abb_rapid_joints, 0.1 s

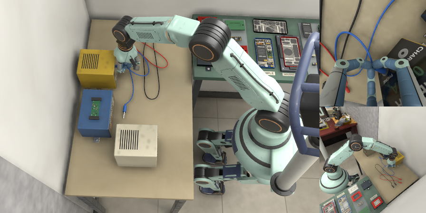R joints 20 35 76 7 55 -33, 552 -195 841, 6 1 -100, 98 17 7, 3, tips 0 -10 132, 9 2 132, -9 1 132. Torso joints 163. Base. Camera 324 506 1995, 4 -42 -91, -99 -15 3
MoveAbsJ [19.9,35.2,76.3,6.9,54.9,-33.2], vmax, fine, tool0;
g_MoveTo 3.3;
Set_thumb [0.0,-10.5,131.9];
Set_index [9.4,2.3,132.3];
Set_middle [-8.9,0.6,131.9];
Set_torso [162.9];
Set_base [0.0,0.0,0.0];

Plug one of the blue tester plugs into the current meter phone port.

MoveAbsJ [19.2,36.9,72.9,6.6,56.4,-32.2], vmax, fine, tool0;
g_MoveTo 0.0;
Set_thumb [0.0,-5.5,129.9];
Set_index [2.4,1.3,128.3];
Set_middle [-1.9,1.6,127.9];
Set_base [0.1,0.0,0.0];
